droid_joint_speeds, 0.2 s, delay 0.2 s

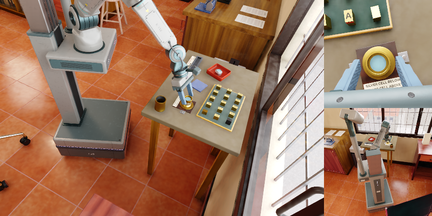R joints 51 43 26 102 -60 19 -129, 585 -320 848, 37 -23 -90, -53 -85 0, 59. Torso joints 489. Base. Camera 417 -1014 1516, 6 68 -73, 100 2 9

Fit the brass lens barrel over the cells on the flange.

[0.41, -0.06, 0.46, -0.05, 0.47, 0.41, -0.41, 0.44, 0.000, 0.000, 0.000, 0.00]
